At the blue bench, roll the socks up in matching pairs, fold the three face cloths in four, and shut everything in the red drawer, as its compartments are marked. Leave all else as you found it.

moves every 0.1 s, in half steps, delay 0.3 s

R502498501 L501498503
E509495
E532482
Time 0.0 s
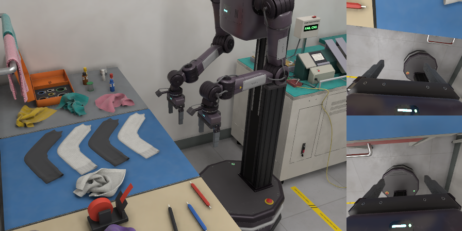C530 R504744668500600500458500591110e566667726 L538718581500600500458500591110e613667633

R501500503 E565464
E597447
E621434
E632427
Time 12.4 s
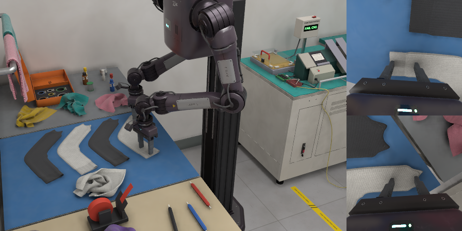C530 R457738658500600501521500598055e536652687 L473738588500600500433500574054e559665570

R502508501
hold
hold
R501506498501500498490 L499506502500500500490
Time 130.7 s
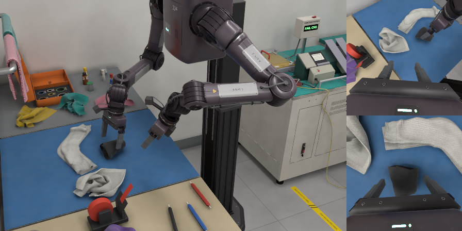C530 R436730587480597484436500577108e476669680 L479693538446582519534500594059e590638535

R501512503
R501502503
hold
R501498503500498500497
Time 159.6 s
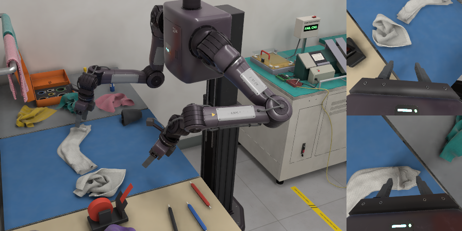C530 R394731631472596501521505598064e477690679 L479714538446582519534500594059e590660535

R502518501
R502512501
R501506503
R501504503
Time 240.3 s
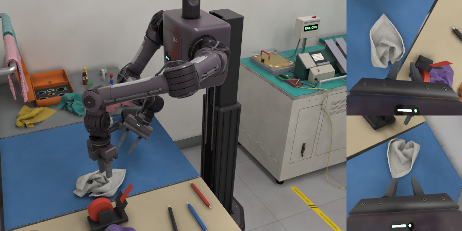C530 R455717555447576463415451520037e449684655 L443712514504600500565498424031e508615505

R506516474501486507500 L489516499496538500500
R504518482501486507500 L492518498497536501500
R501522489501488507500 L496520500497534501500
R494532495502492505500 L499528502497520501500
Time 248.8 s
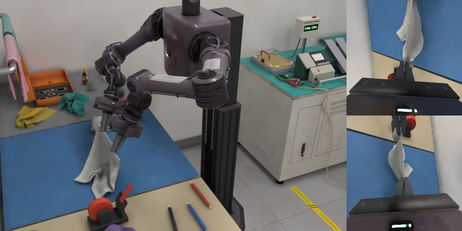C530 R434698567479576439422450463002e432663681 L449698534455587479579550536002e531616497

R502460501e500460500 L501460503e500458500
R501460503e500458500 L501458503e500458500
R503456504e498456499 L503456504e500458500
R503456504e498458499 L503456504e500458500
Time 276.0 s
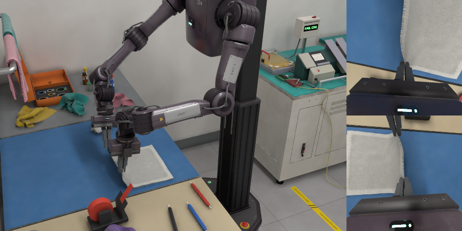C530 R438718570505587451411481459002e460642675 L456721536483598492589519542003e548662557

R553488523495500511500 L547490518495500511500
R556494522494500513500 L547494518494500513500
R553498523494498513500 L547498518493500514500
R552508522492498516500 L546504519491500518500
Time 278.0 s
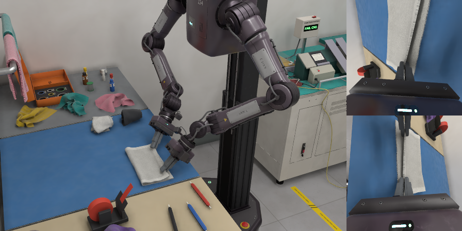C530 R480735587464563431435430470002e477656698 L492736550436571470564571530003e596648543

R501500503 L513498506
L518500509
R503498504 L517500510
L512498508
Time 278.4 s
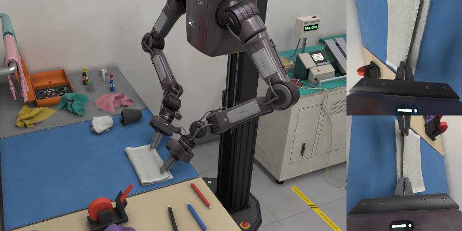C530 R480735587463563431436429470002e477656698 L492736550436571470564571530003e597647542

hold
L502498501
hold
hold
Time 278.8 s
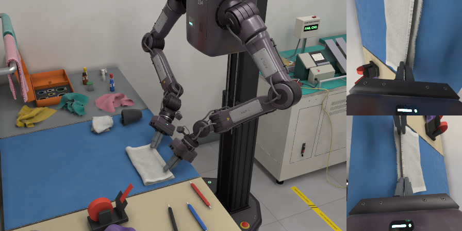C530 R480735588463563431436429470002e477656698 L495736551436571470564571530003e598646543

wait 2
R498500499
R496502498
hold
R501498503
hold
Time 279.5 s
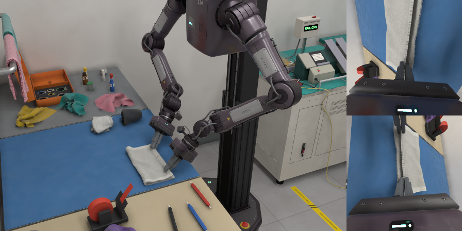C530 R480735587463563431436429470002e477656698 L495736551436571470564571530003e598646543

R501498503500500500511 L501498503500500500511
R499496502 L499496502
R499492502 L499492502
R500492500 L500492500
L502496501500500500508
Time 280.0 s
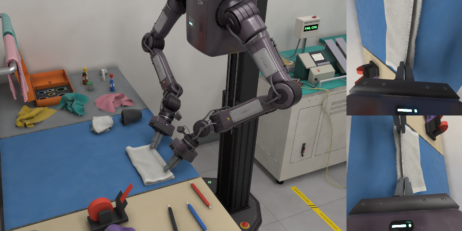C530 R480735587464563431436430470002e477656698 L495735551436571470564571530003e598646542

R508498506 L510498507
R518496513 L519494511
R525492516 L526490515
R527486517500500500509 L528488515500500500507
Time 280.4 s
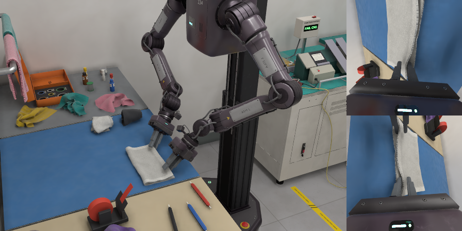C530 R480734587463563431436429470013e477656698 L496735551436571470564570530015e599646542

R518476522503500493500 L522476510503500493500
R506464525505500485517 L514460509507500486508
R494454531509500482500e468464545 L506450505509500480500
R492450536509500480500e466458548 L506450507509498480500
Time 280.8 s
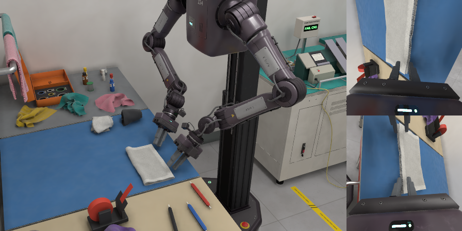C530 R485731591465564432434431469013e477655702 L501731554438573471566569531022e602642540

R486458540510502483500 L504458506509488485500
R481468540510502489500 L499472506512476488505
R477476540509502491500 L489480510515470492500
R470480541509502491500 L481482513514468493500
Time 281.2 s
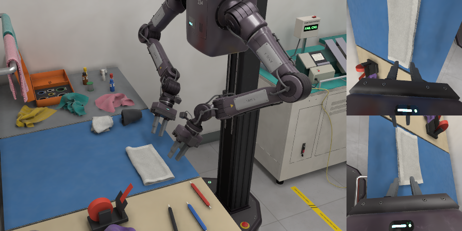C530 R483721599474573437425443465030e471647712 L502721555449582475573557538030e602636534

R464482543511502492500 L475484515512468493500
R463482542510502494500 L472486518512468493505
R463484540510502494500 L470488517514468493500
R464486538509504491500 L469490519514468493503
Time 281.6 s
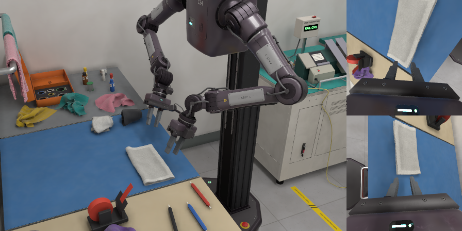C530 R476716608478579443421451463030e469640721 L498717557461588473564547560035e601644541

R465488537509504491500 L471492519513470491500
R467490533511502492500 L474492519513470491503
R473490529511502492500 L477492516514468493500
R479492526510502494500 L483494512514468493500
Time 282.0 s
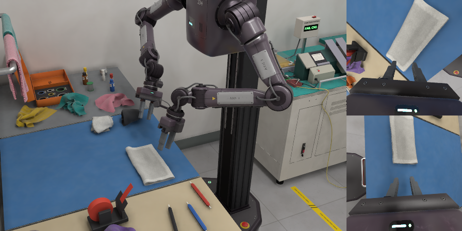C530 R468713616482584449417459462030e467633726 L491715561473593474550536579043e594656554

R490494513506502496500 L492496507509480495500
hold
R503498499
hold
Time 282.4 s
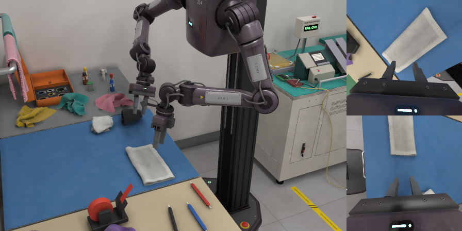C530 R463712621485588455415465460030e466630727 L487714564483596479534526591046e586662563

hold
R502500501
hold
L503500499
hold
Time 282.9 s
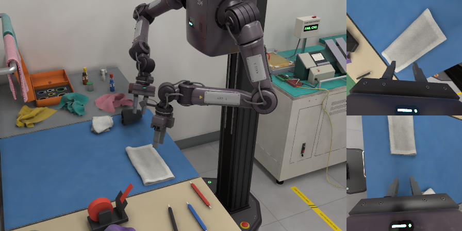C530 R463712621485588455415466461030e466630727 L487714563483596479533526591046e586662563

hold
hold
L492504512503484499500
L482510525505470498500
L473514534506466496500
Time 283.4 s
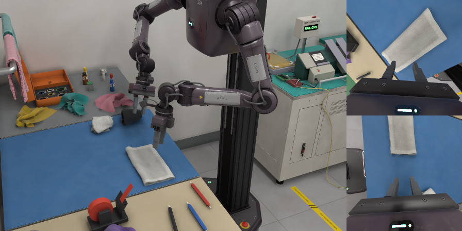C530 R463712621485588455415466461030e466630727 L487714563483596479534526591046e586662563

L470516541506464496500
L465516546506464496500
L464516547506466496500
L464518547506466496500
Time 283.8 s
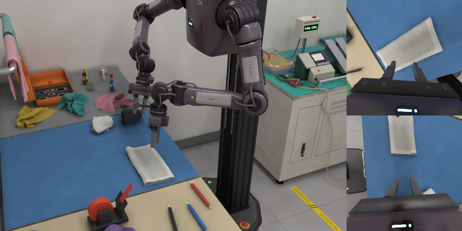C530 R463712621485588455415466461030e466630727 L482717570491597479510521597046e575665562

L464520547505466498497
L466522544505466498497
L470524537508466497497
L477526531508466497500
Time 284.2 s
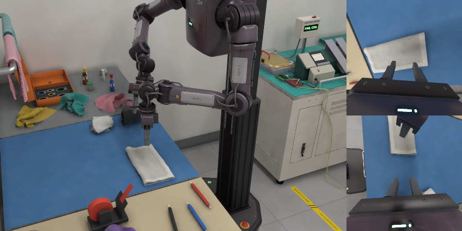C530 R463712621485588455415466461030e466630727 L473722581499598482485517597046e560667568

L483528523505468498500
L489538515503482499500
L491546509
L495546506
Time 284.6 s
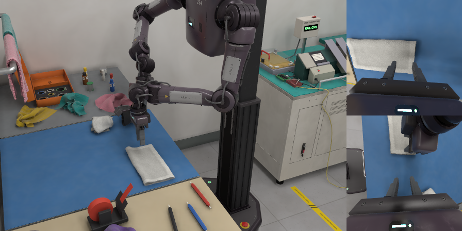C530 R463712622485588455415466461030e466630727 L467728588505599487460514591043e551667576

L496538503500500500494
L500520500498500499500
L503506495496500500488
L504506491496500500500
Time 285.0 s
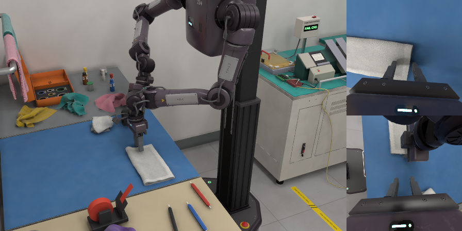C530 R463712621485588455415466461030e466630727 L465738590506599488458514590043e548667582

L505506489495500497482
L509504486495500497500
L509504486495500497490
L509504486
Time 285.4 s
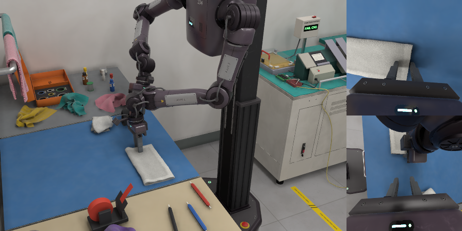C530 R463712622485588455415466461030e466630727 L465738589507599485458517589026e547667581

L507502490498500499497
L508502488
L508502488500500500493
L510500489504500502493
